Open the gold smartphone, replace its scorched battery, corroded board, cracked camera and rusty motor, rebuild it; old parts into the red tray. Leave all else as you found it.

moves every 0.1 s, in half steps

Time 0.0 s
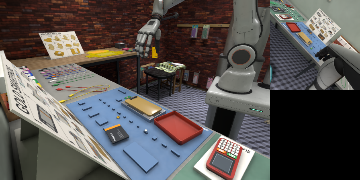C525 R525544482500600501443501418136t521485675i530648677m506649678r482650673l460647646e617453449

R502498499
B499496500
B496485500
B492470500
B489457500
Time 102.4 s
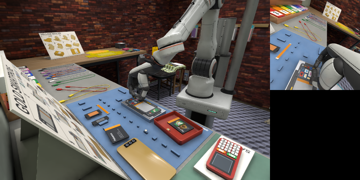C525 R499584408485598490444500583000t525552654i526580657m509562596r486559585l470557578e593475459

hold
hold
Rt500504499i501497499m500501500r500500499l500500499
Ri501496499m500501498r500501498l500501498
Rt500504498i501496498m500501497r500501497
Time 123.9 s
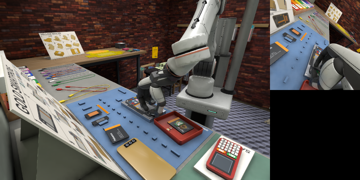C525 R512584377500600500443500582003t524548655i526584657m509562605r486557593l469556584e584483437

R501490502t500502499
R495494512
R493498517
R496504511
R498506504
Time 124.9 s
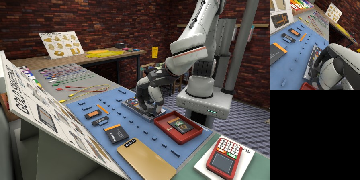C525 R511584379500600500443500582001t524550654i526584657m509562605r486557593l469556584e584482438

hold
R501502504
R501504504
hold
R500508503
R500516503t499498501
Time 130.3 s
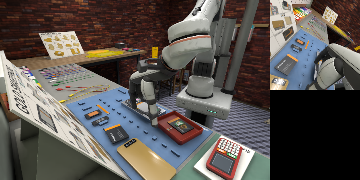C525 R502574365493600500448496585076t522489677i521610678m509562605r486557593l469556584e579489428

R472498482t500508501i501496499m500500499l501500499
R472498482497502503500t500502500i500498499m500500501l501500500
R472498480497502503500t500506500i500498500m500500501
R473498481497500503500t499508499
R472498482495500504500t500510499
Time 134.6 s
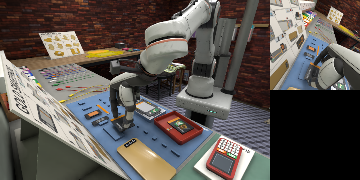C525 R487575358488599492445500584031t521531676i521603678m509563590r486559580l469559573e571495422

R554494580500492500500
R556498583500492500500m500501499r499502499
R556498586502492499500
R554498583503492497500
R548498574503492497500
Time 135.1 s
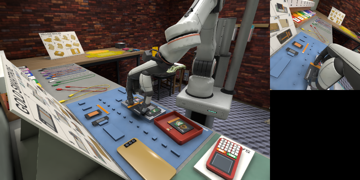C525 R501575380489599491438500579032t521531676i521603678m509564589r485561580l469559572e586480444

R540500561502494499500
R525502542503494500500
R515502524
R505502509
hold
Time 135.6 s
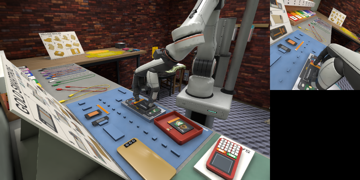C525 R506576388489599491435500576032t521531676i521603678m509564589r485561580l469559572e592476453

hold
hold
R503502500497502497500
R503506500
R501508502497500497500
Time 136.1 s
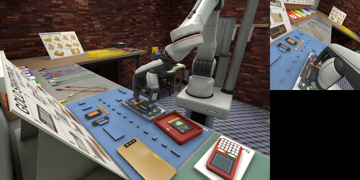C525 R507577388490599490436501577032t521531676i521603678m509564589r485561580l469559572e591476453

R501506502499500498500
R500502503
R497500503
hold
R496500501501500502500
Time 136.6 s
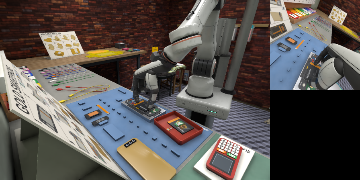C525 R506578388491599490436502577032t521531676i521603678m509564589r485561580l469559572e591477452

R497500500
R499500498503500503500
hold
R500500500
R501498502
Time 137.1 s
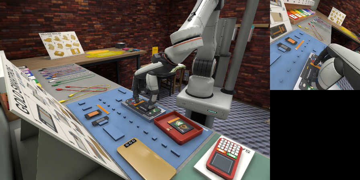C525 R506578388489599491436500577032t520531676i521603678m509564589r485561580l469559572e591477451

hold
R501498502
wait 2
Rt501511498i501490498m500499501r500500501l500500501
Rt501506499i500495499m500498507r500497504l502497503
Rt501500500i500500499m500499508r500496510l501499506
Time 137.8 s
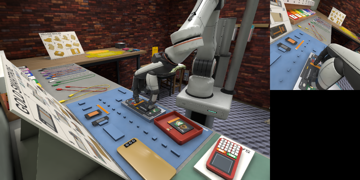C525 R506578388489599491436500577031t521531676i521603678m509563593r486559582l469557575e591477452

Rt501497500i500502500m500498512r500497511l501498507
Rm500499510r500499508
Rm500500507r500500503
R501496502r500500503l500500502
R501492502r500500502l500500502
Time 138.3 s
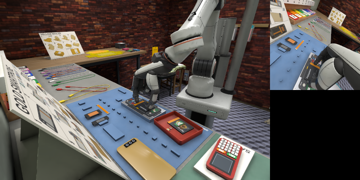C525 R506578388489599491436500577034t521528676i521605678m509562605r486557593l469556582e591477452

R500486500l500500502
R500482500l501500502
R501484502
Rl501499501
hold
hold
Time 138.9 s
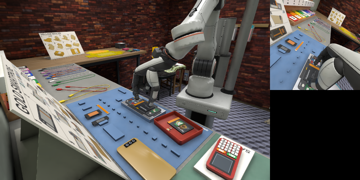C525 R506575388489599491436500577034t522528676i521605678m509562605r486557594l470555584e592476453

R484496503t500494500i500506500l500500501
R463494506t500488500i500511500
R438494508t500486500i500514500
R423498511i500509500
R411498511500498500500
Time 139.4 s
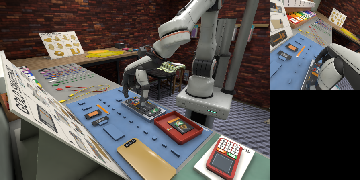C525 R494574389490599492436500577055t521514676i521619678m509562605r486557594l469555585e587478449

R407500512
R403498513
R405500513
R417506511500498503500
R430514511501498502500
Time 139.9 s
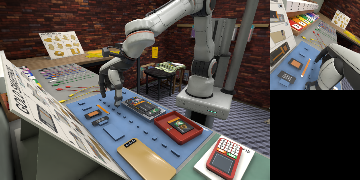C525 R469575392491599492435500576057t522513676i521620678m509562605r486557594l469555585e574483443

R454522508
R479524503
R494514500
hold
hold
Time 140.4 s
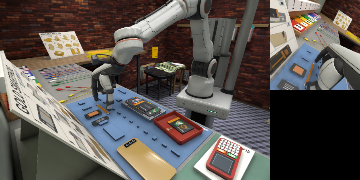C525 R462579393491599492435500576057t522513676i521620678m509562605r486557594l469555585e569486441

hold
hold
hold
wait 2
R504510502
R503520503500502500500
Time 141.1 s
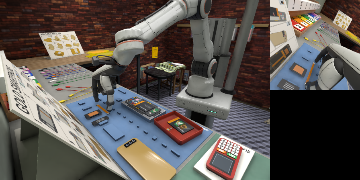C525 R463581393491599492435500576057t522513676i521620678m509562605r486557594l469555585e569486441

R501520502
R501512502
R501504502
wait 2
Rt500509500i500495500
hold
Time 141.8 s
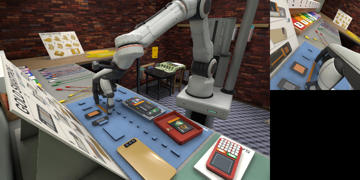C525 R462584393490599492436500576056t522514676i521619678m509562605r486557594l469555585e568487440

Ri500495500
Rt500505500i500495500
Rt500499500i500495500
Ri500495500
Ri500495500
Ri500495500
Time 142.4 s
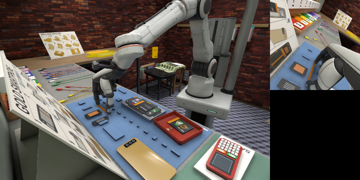C525 R462583393490599493436499576049t522517676i521613678m509562605r486557594l469555585e568487440

Ri500495500
Rt500504500i501496500r500500499l501500499
Rt500509500i501492500m500500496r500501496l501501497
Rt500513499i501489499r500500496l501501496
Rm500500495r500500496l501501496
R503500500m500500495r500500496l501501496
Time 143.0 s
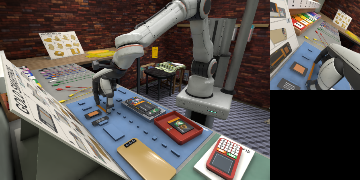C525 R462583393490599493436499576048t522518677i521613678m509562600r486557589l470557580e568487440

R503496500r500500496
R503492500m500500496r500501496l500501497
R506482500m500500496r500501496l500501497
R513468502
R535462501m500500496r500501496l500501497
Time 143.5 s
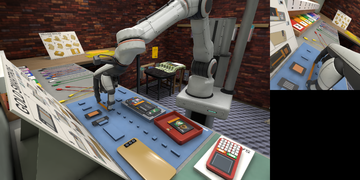C525 R465579393490599492436500576048t521519677i521614678m509562594r486558583l470558575e570486441

R565470499m500500496l500501497
R588482498
R598492497m500502498r499502498
R601498497
R605500496
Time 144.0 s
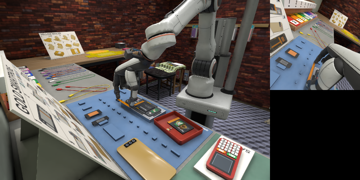C525 R489575392489599492436499576049t521519677i521614678m509564589r486560580l469559573e584479448

R601500497
R592500497
R572500498
R554500498
R528502499500498497500
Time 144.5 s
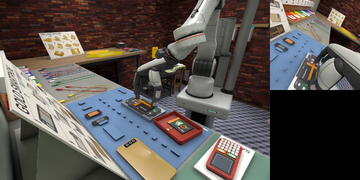C525 R509575391489599492435499576049t521519677i521614678m509564589r486560580l469559573e593476455

R511500501
hold
hold
hold
hold
R500506500500502500500t501514499i501486499r500501499
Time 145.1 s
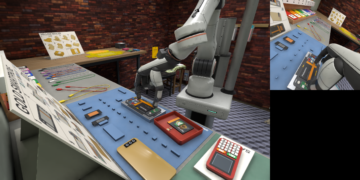C525 R510575391490599492435500576049t521519677i521614678m509564589r486560580l469559573e594476456

R500510500t501516498i501483498
R500510500t501517498
R500508503i502483498
R500508503
R500510500
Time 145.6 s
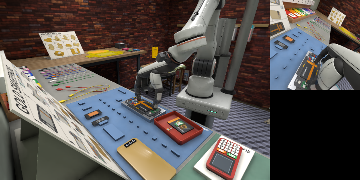C525 R510578391490599492436500576049t521519676i521614678m509564589r486561579l469559573e593476454

R500514500
R500518500
R500522500
R500526500
hold
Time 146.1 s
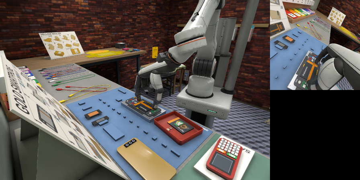C525 R510578391489599492436499576049t520519676i521614678m509564589r486561579l469559573e593476454

R500522500
R500516500
R500508500
R500500500
R500496500
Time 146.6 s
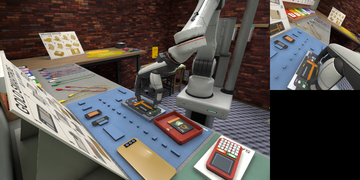C525 R510578391490599492436499577049t521519676i521614678m509564589r486561579l469559573e593476454

R500494500
hold
hold
Rt501514499i501484498m500499501r500500501
Rt501507500i501492500m500498507r500500504l501498505
Rt501499500i501500500m500501510r500497512l501497510
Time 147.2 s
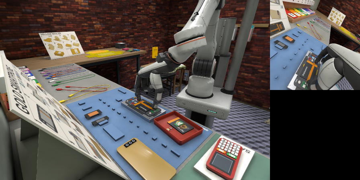C525 R510578391490599493435499576048t521519677i521614678m509562594r486560583l469558576e593476454

Rt501496500i500503500m500499512r500499508l501498506
Ri500504500m500499510r500499504l500499503
Rr500500503l500500502
Ri500501500m500500502
Rl500500502
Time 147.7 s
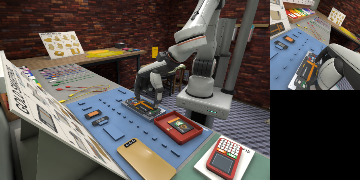C525 R510577391490599492435499576053t522516677i521618678m509562606r486558592l469556583e593476455

R501498502r500499502l501500502
R500492500
R498488501l501499501
R500484503
R501486502
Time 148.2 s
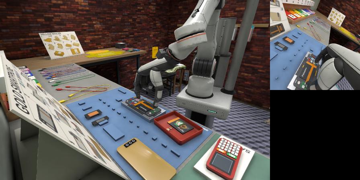C525 R510575391490599492435499576053t522516677i521618678m509562605r486557593l470555584e593476455

hold
hold
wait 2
R500496503500502500500t500497500i500502500
R500494503500504500500
R500496503500506500500i500502500
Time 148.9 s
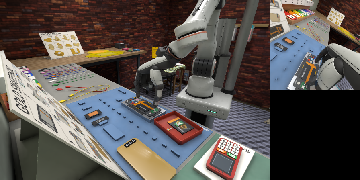C525 R510574391490599492437499577056t521514677i521619678m509562605r486557593l470555584e594476455

hold
hold
hold
R500510500
R500520500
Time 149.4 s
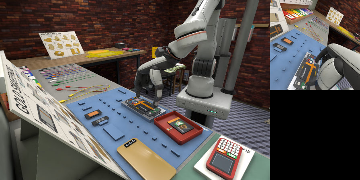C525 R510575391490599493438499578057t521513677i521620678m509562605r486557593l470555584e593476454

R500520500
R501512502
hold
hold
hold
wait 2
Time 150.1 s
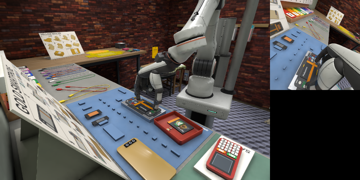C525 R510578391490599493438499578057t522513677i521620678m509562605r486557593l470555584e592476453

Rt500501500
Rt500506500i500496500
hold
Ri500496500
Rt500504500i500495500
Rt500504500
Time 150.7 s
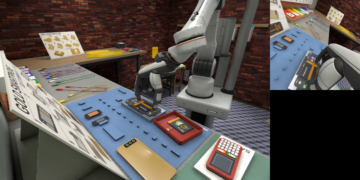C525 R510578391490599493438499578049t522519677i521616678m509562605r486557593l470555584e592476454

Rt500504500i500495500
Rt499500500i500499500
R500500500t500504500i501495500m500500499r500500499l500500499
Rt500509499i501490499m500499495r500500496l500501497
Rt501511499i501488499l501501496
Rm500500495r500500496l501501496
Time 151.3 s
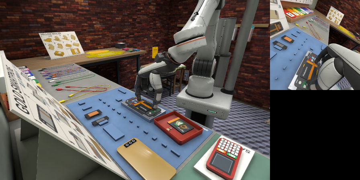C525 R510578391490599493438499578047t521520677i521614678m509561601r486557590l470556581e592476453

R500498500m500500495r500500496l501501496
R500494500r500500496
R501488502m500500496r500501496l500501497
R500486503500498500500m500500496r499501496l500501497
R498488504500494500500t501513499i501488499m500500496r499501496l500501497
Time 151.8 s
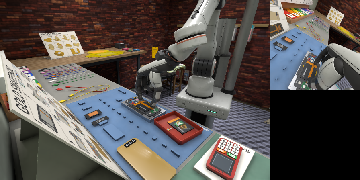C525 R510576391490599493437499578032t522529676i522603677m509562594r486558583l470558575e593476454

R498498504499494498500t500509499i500491499m500500496r499501497l500501497
Rt499498501i499501501m500500512r500499511l501497510
R501498502t499500501i499499501r500499512
Rt499501501i499498501
Rt500504500l500500502
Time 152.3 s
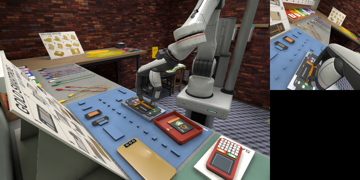C525 R510576391491599492435500576025t521533677i521598678m509561605r486557594l470555585e593476455

Rt500505500i500494500
Rt500505500i500494500
Ri500494500
Rt500504500i500494500
Rt500504500i501494500
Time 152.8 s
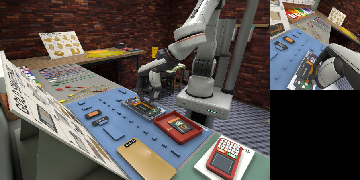C525 R510576391491599492435500576015t522540677i522590679m509561605r486557594l470555585e593476455

Rt500504500i501494500
Rt500504500i501494500
Rt499504500i500494500
Rt499504500i500494500
Rt500505500i501494500
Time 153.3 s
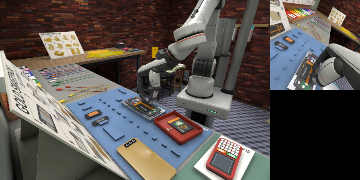C525 R510576391491599492435500576004t521546677i523580679m509561605r486557594l470555585e593476455

Rt500505500i501493500
Rt500505500i500494500
Rt500505500i500496499
Rt500502500i499504499
Rt500495500i498517501
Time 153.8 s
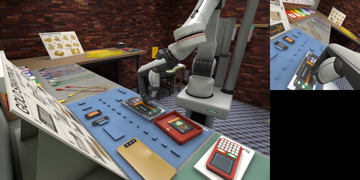C525 R510576391491599492435500576000t521552677i523575678m509561605r486557594l470555585e593476455

Rt500489500i498519500
Rt500484500i499518500
Rt500483500i499516499
Rt500483500i499517500
Rt500483500i499518500
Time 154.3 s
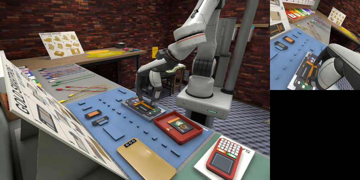C525 R510576391491599492435500576034t521528677i521605678m509562605r486557594l470555585e593476455

Rt500482500i500517500
Ri500512500
hold
hold
hold
hold
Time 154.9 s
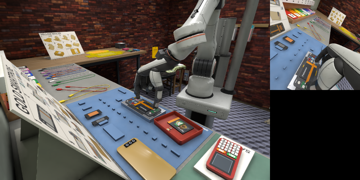C525 R510576391491599492435500576056t521513677i521620678m509562605r486557594l470555585e593476455

R500500503500502500500
R500502503500506500500
hold
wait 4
R498498501
hold
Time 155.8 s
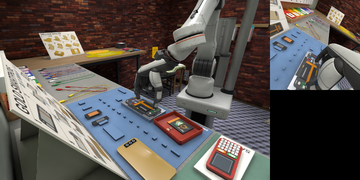C525 R510576391491599492437500578056t521513677i521620678m509562605r486557594l470555585e593476454

hold
hold
R501504502501500502500
R501506502
R501508502
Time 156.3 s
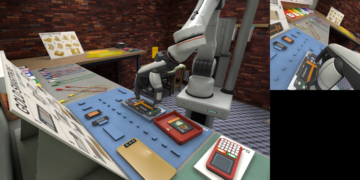C525 R510577391490599493437499578056t521513677i521620678m509562605r486557594l470555585e593476454

R501508502498502501500
R501506502
R501504502500500500500
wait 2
Rt500499500
hold
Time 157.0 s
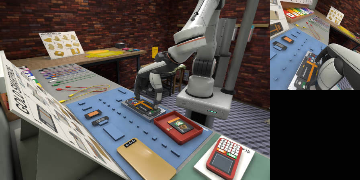C525 R510578391489599492438499578057t521513677i521620678m509562605r486557594l470555585e593476454

hold
Rt500505500i500496500
hold
hold
Rt500505500i500496500
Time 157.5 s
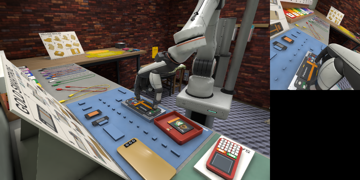C525 R510578391489599492438499578052t522517677i521618678m509562605r486557594l470555585e593476454

Rt500504500i501495500
Rt500499500i500495500
hold
hold
Ri500495500
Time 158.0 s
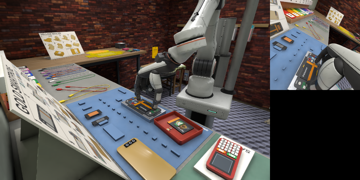C525 R510578391489599493438499578050t521517677i521615678m509562605r486557594l470555585e592476454

hold
R501504502
Ri501495500
Ri501495500
hold
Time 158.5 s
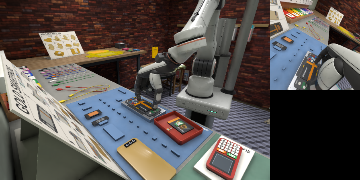C525 R509578391489599493438498578050t522516677i521613678m509562605r486557594l470555585e592476454

Ri500495500
Ri500495500
Ri500495500
hold
Ri500494500
hold
Rt500505500i501495499
Rt501515499i502485498m500500497r500501497l500501497
